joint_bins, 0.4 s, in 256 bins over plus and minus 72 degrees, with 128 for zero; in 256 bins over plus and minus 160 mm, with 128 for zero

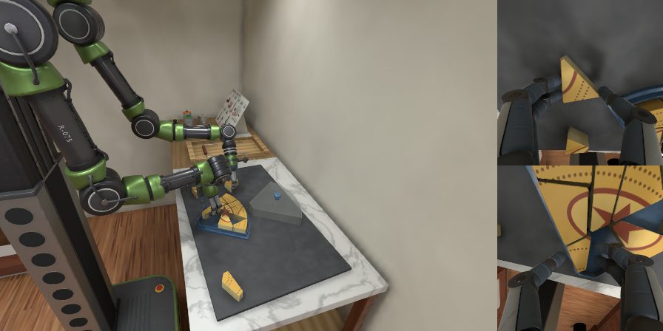R joints -16 2 89 39 -98 82, 429 -54 935, 0 0 -100, 45 -89 0, 42, tips 0 -31 146, 12 30 146, -12 27 147. L joints -4 17 69 40 -84 90, 565 120 927, 0 0 -100, 1 -100 0, 53, tips 0 36 145, 12 -36 146, -12 -33 147. Torso joints 822. Base. Camera 323 -819 1585, 28 82 -50, 95 -31 4

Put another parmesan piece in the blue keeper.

148 119 146 129 131 145 97 128 128 128 128 128 128 128 128 128 128 128 128 128 128 128 62 128 122 128 128 134 128 128 136 128 128 128 128 128
